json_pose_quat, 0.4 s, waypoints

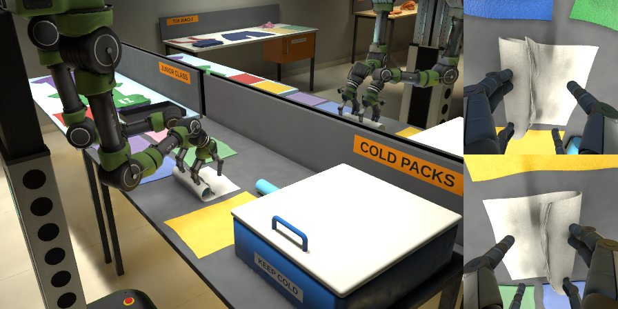R 492 -69 868, 0 0 -100, -100 -1 0, 86, tips 0 -52 145, 12 52 146, -12 52 147. L 496 60 868, 0 0 -100, 100 1 0, 86, tips 0 52 145, 12 -52 146, -12 -52 146. Base. Camera -240 -1343 1644, 50 75 -42, 82 -57 -4
{"right": {"position": [0.492, -0.069, 0.868], "rotation": [0.000, 0.710, -0.704, 0.000], "gripper": 0.086, "thumb": [0.000, -0.052, 0.145], "index": [0.012, 0.052, 0.146], "middle": [-0.012, 0.052, 0.147]}, "left": {"position": [0.496, 0.060, 0.868], "rotation": [0.002, -0.703, -0.712, 0.000], "gripper": 0.086, "thumb": [0.000, 0.052, 0.145], "index": [0.012, -0.052, 0.146], "middle": [-0.012, -0.052, 0.146]}, "base": [0.000, 0.000, 0.000]}

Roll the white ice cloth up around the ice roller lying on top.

{"right": {"position": [0.524, -0.069, 0.866], "rotation": [-0.001, 0.710, -0.704, 0.001], "gripper": 0.084, "index": [0.012, 0.049, 0.146], "middle": [-0.012, 0.049, 0.146]}, "left": {"position": [0.528, 0.061, 0.866], "rotation": [0.001, -0.702, -0.712, -0.002], "gripper": 0.084, "index": [0.012, -0.050, 0.147], "middle": [-0.012, -0.049, 0.147]}}
